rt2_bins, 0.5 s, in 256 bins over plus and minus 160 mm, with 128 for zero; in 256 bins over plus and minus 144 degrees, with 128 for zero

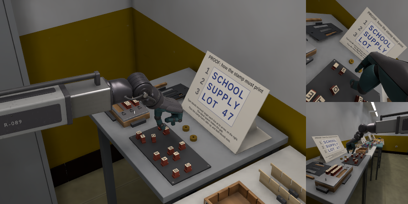R 737 36 74, 0 1 -100, 99 13 0, 9, tips 15 27 122, 15 67 123, 6 36 87, -8 31 79, -18 32 71. Base. Camera 237 -1026 963, 32 76 -56, 91 -41 -4

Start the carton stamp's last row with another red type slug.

0 141 85 111 128 128 128 229 128 128 128 128 128 128 128 128 128 128 128 128 128 128 128 128 128 128
